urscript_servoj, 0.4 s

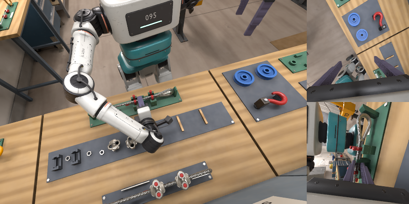R joints 88 23 -118 63 -33 113 -46, 338 -160 50, -90 13 -42, 42 -6 -91, 21. L joints 145 66 -105 110 -56 115 -70, 327 327 300, 0 0 -100, 88 -47 0, 128. Torso joints 338. Base. Camera 683 -216 646, -46 16 -87, 42 91 -5
servoj([1.5344, 0.3930, -2.0524, 1.0915, -0.5785, 1.9660, -0.7985]) # right
rq_move(213) # right
servoj([2.5230, 1.1522, -1.8307, 1.9131, -0.9763, 2.0094, -1.2160]) # left
rq_move(0) # left
set_torso([0.338])
set_base([0.000, 0.000, 0.0000])

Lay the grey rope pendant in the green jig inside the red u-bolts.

servoj([1.5339, 0.3926, -2.0522, 1.0903, -0.5788, 1.9663, -0.7988]) # right
rq_move(183) # right
set_base([0.000, 0.000, 0.0003])
